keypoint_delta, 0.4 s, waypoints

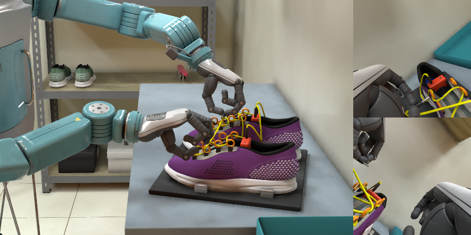R 60 432 1123, 73 68 -4, 68 -73 -9, 7, tips 18 31 106, 18 63 108, 6 43 74. L 115 411 1272, 3 96 -28, -96 10 24, 0, tips 17 -36 106, 20 -52 108, 7 -44 63. Base. Camera 555, 0 31 95, 100 -1 0

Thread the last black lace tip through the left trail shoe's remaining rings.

R544467523446535511455546507t500500500i500499499m500500500 L543493579459495507459502507t501490495i501511492m500500500
